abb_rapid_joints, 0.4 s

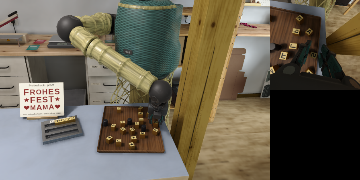R joints 99 -12 70 82 -49 -83 61, 496 328 888, -47 -19 -86, -37 93 0, 34. Torso joints 631. Base. Camera 1269 607 1460, -79 -40 -47, -48 88 4
MoveAbsJ [99.2,-11.8,69.9,82.1,-49.4,-83.2,61.4], vmax, fine, tool0;
g_MoveTo 34.2;
Set_torso [630.7];
Set_base [0.0,0.0,0.0];

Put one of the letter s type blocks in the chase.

g_MoveTo 0.2;
Set_base [0.1,0.0,0.0];
